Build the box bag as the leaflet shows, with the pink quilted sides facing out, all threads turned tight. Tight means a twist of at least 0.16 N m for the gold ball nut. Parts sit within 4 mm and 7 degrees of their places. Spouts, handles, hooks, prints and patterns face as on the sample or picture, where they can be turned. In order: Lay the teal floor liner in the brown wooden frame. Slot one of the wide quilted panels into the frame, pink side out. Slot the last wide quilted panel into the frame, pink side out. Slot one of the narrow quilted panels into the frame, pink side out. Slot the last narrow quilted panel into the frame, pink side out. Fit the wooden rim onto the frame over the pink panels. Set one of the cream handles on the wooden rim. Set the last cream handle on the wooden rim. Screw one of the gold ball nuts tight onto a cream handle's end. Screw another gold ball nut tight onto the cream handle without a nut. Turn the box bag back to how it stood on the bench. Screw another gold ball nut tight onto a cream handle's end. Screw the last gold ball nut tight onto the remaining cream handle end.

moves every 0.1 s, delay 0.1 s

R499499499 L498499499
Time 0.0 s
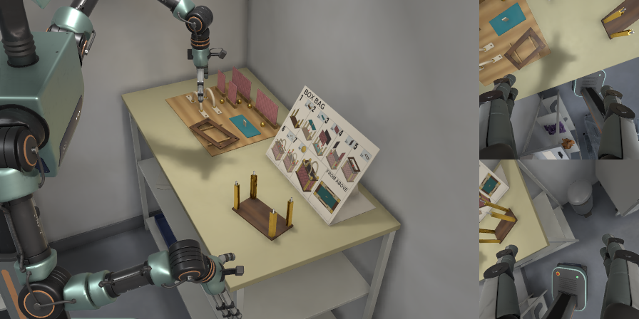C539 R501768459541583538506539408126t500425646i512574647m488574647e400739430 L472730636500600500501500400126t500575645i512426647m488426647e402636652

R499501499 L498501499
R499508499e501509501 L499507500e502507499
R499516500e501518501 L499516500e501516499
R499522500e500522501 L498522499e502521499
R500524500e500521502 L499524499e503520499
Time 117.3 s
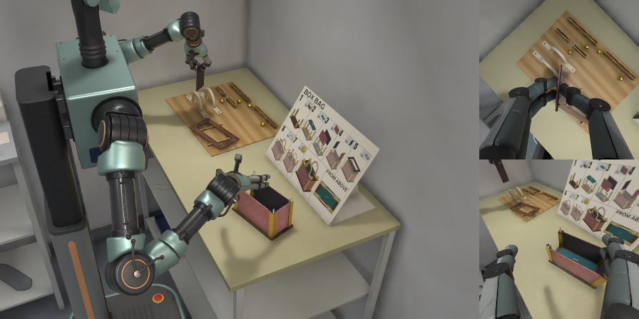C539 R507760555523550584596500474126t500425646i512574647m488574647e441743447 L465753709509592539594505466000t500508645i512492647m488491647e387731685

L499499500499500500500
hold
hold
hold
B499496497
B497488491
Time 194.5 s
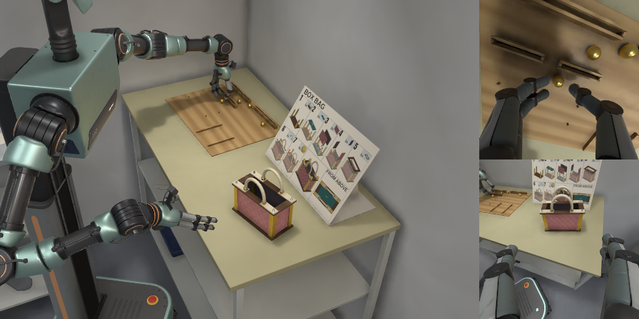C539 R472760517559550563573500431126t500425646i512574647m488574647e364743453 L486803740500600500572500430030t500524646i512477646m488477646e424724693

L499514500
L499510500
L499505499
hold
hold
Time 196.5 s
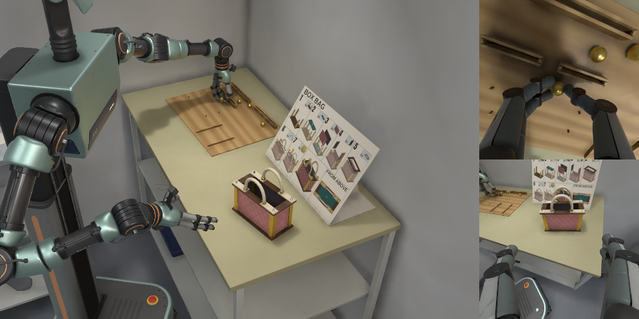C539 R472760517559550563573500431126t500425646i512574647m488574647e364743453 L486805740500600500572500430013t500515645i512486646m488484646e426725692

L499483499
L499490499
hold
hold
L499498499
hold
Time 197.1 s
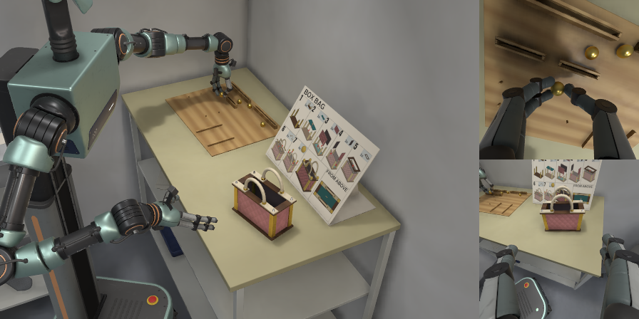C539 R472760517559550563573500431126t500425646i512574647m488574647e364743453 L486800740500600500572500430014t500515645i512486646m488484646e423722695

hold
hold
B500499499
B500492492
B500478480
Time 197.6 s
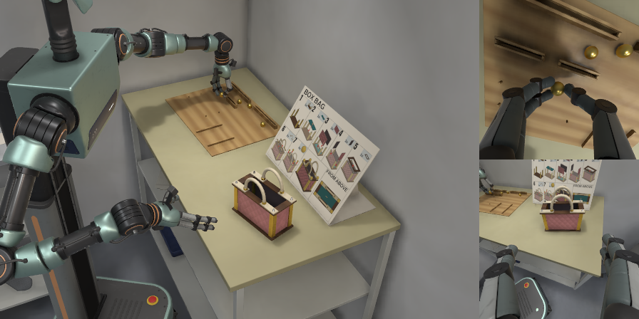C539 R472760517560550563572500431126t500425646i512574647m488574647e363743453 L486800739500600500572500430014t500515645i512486646m488484646e423722695

B500462467
B500450456
B500444450
B500443449
B499447452
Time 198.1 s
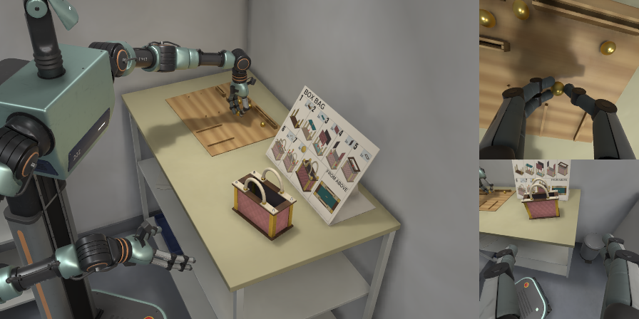C539 R457760473569550552560501420126t500425646i512574647m488574647e339742429 L508799691500600500559500419014t500515645i512486646m488484646e438721659

B499456460
B499469471
B500485485
hold
hold
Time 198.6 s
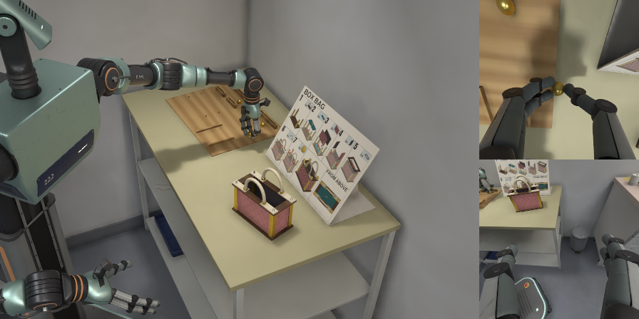C539 R445760452574549546553501415126t500425646i512574647m488574647e324743420 L515798664500600501551500414014t500515645i512486646m488484646e443722639

hold
hold
hold
hold
hold
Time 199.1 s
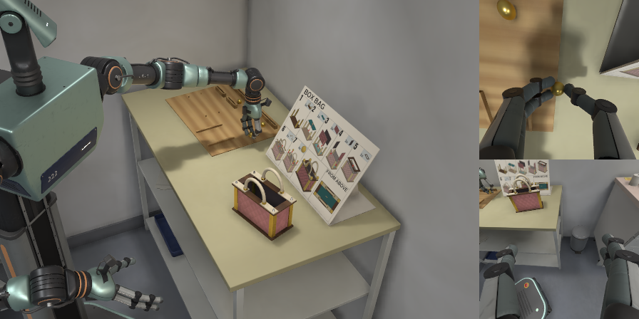C539 R446760454574550546553500415126t500425646i512574647m488574647e325743420 L516799666500600500551500414014t500515645i512486646m488484646e444721639

hold
hold
L499497495500496500500
L498493486500492500500
L498487473501485500500
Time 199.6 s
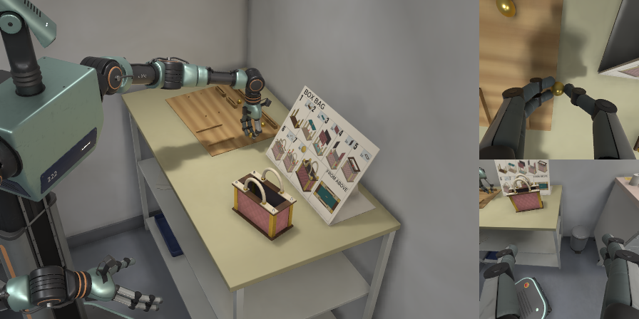C539 R446760454573550546553500415126t500425646i512574647m488574647e325743420 L516799665500600500555500416014t500515645i512486646m488484646e443721639

L498485462501480501500
L497485453501478501500
L497487449500480501500t500492497i500506497m500506498
L498488446501484502500t500491497i500507497m500507498
L501490446501489502500t500490496i500508497
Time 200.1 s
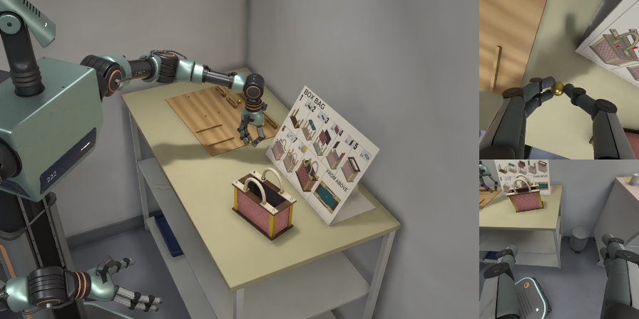C539 R446760454574550546553500415126t500425646i512574647m488574647e325743420 L515792639497600502581503441013t500515645i512486646m488484646e439718644

L506491446501494502500t500492497i500506498
L511490448501498502500t500494498i500505499m500505499
L517487450501502501500
L522485451502505499500
L526483456502506498500m500506498
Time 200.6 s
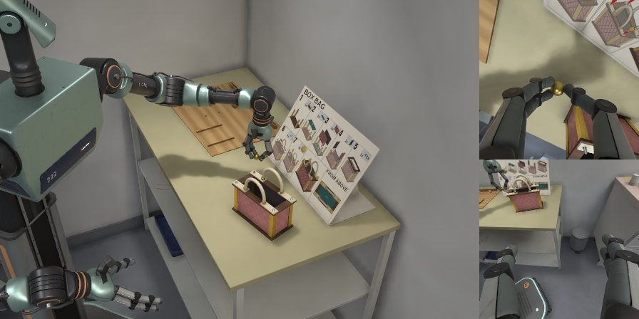C539 R446760454574550546553500415126t500425646i512574647m488574647e325743420 L523786612496600505582506443014t500515645i512485646m488484646e448736626

L529481459501507498500
L532480463500507498500
L534478464500507497500
L534478466500506496500
L534477465500505496500
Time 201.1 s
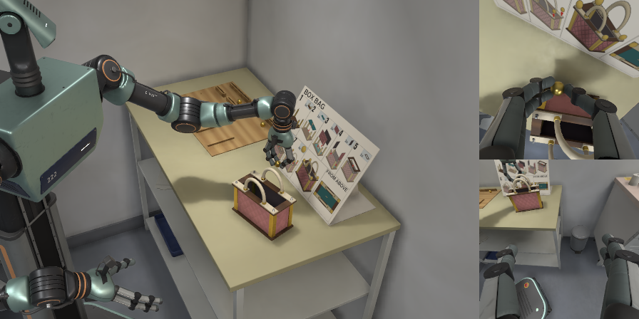C539 R446760454574550546553500415126t500425646i512574647m488574647e325743420 L541776591501600505575503434014t500516645i512486646m488484646e464737600

L532478464500502496500
L529480460499499497500
L516488456498493499500t500492498i500506498m500506498
L504495451497488500500
L490504456497486501500t500492497
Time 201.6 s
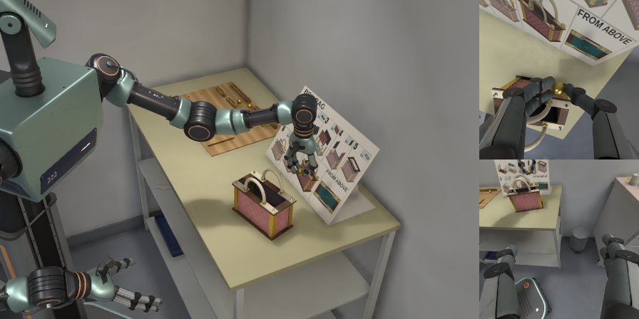C539 R446760454574550546553500415126t500425646i512574647m488574647e324743420 L553768571503600504578500437014t500515646i512486646m488484646e474729583

L482509462497486502500
L482509475498489502500
L488506486498493501500
L494503494
hold
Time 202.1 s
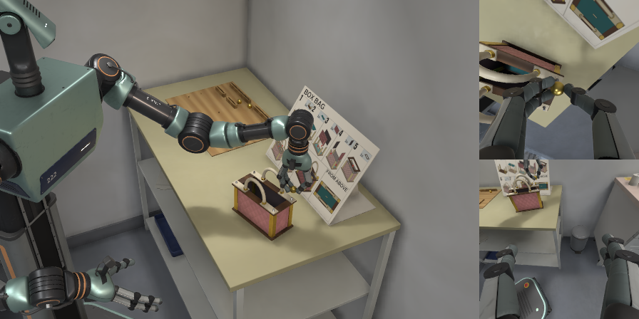C539 R446760454574550546553500415126t500425646i512574647m488574647e324743420 L546772556501600500589499454013t500515645i512486646m488484646e471734574

hold
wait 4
L499499502
hold
hold
hold
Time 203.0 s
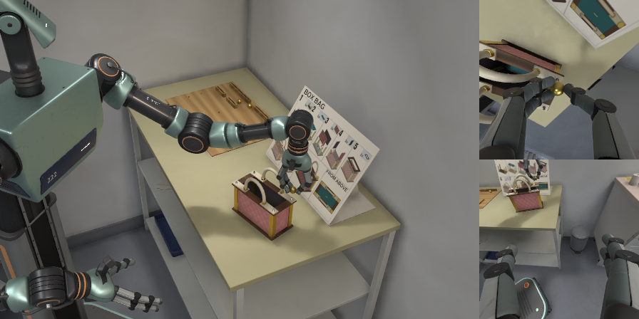C539 R446760454574550546553500415126t500425646i512574647m488574647e324743420 L547772556501600500588499453013t500515645i512486646m488484646e471734574

L498503500500499501500
L498507500
L498509500500499500500
L498510500
L498508501500499500500
L498506501
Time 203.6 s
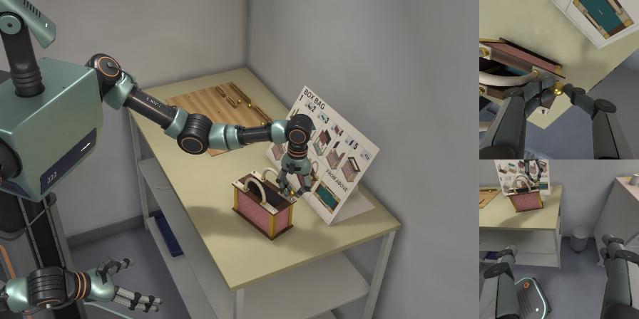C539 R446760454574550546553500415126t500425646i512574647m488574647e324743420 L546776556500600500589500455013t500515645i512486646m488484646e470735574

L499505501
L499504500
L499503500i500507497m500507497
Lt500492497m500508497
Lt500491496i500507497
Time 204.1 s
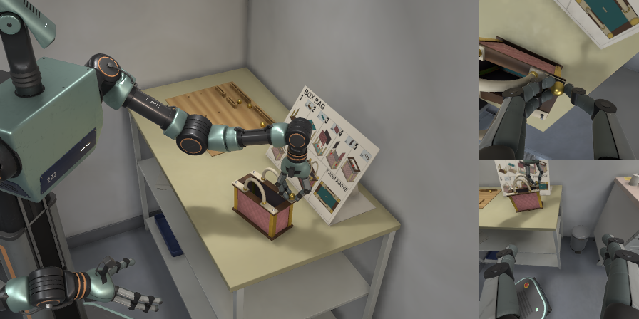C539 R446760454574550546553500415126t500425646i512574647m488574647e324743420 L546779556500600500589500455013t500515645i512486646m488484646e470735574

hold
L499500501500501500500t500489495i500509497m500509497
L499500501500503500500t500485494i500511496m500512496
L499500500500508500500i500512496
L499500500500526500500
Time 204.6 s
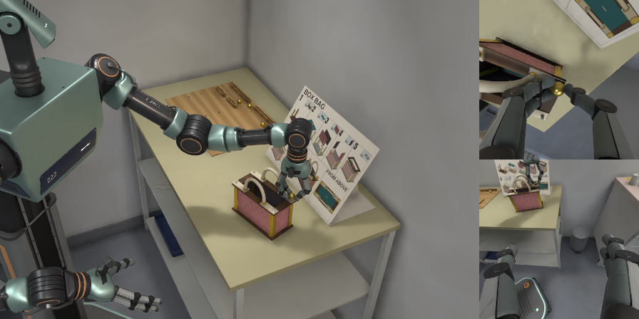C539 R446760454574550546553500415126t500425646i512574647m488574647e324743420 L546779556500600500589500453012t500515645i512486646m488485646e470735574

L499500499500545500500t500485494
L499500499501555501500m500512495
L499500499502557503500
L499500499502556505500
L498500499501555505500
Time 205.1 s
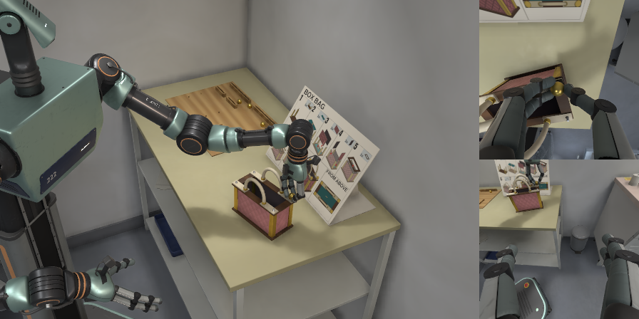C539 R446760454574550546553500415126t500425646i512574647m488574647e324743420 L546779555498600502531503405012t500515645i512486646m488485646e471734572

L498500499500556506500
L498500499500556506500
L498500499498556506500
L498500499497555505500
L497500500496556504500
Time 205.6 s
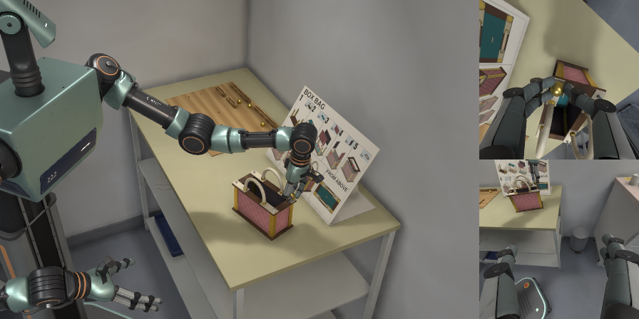C539 R446760454574550546553500415126t500425646i512574647m488574647e325743420 L545779555493599508435501424012t500514645i512486646m488485646e473731569

L497500500496556504500
L497500501496555505500
L497500501496555505500
L497500501496556505500
L497500501496555505500
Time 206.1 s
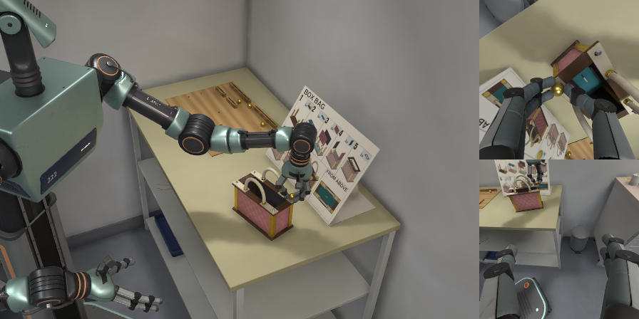C539 R446760454574550546553500415126t500425646i512574647m488574647e324743420 L545779556493599508404492526012t500515645i512487646m488485645e472732569

L497500501496556505500
L498500502496556505500
L498500502496556505500
L498500502496554505500
L499500502496554505500
